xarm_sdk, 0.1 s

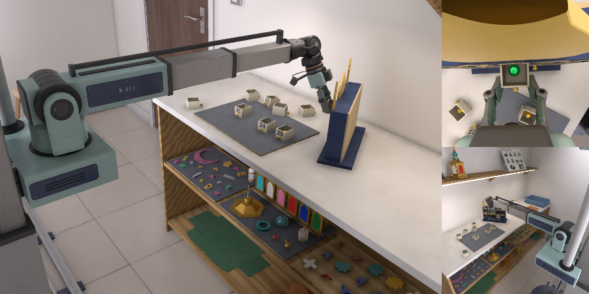R 966 -138 153, 21 -36 -91, -87 -49 0, 45. Base. Camera -218 -1088 801, 52 70 -49, 81 -59 1
arm.set_servo_cartesian([966.5, -137.9, 153.3, -179.9, -24.7, -60.7])
arm.set_gripper_position(402)
base.move(0.0, 0.0, 0.0)

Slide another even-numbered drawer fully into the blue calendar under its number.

arm.set_servo_cartesian([973.0, -149.6, 153.3, -180.0, -24.8, -60.6])
arm.set_gripper_position(353)
base.move(0.0, 0.2, 0.0)
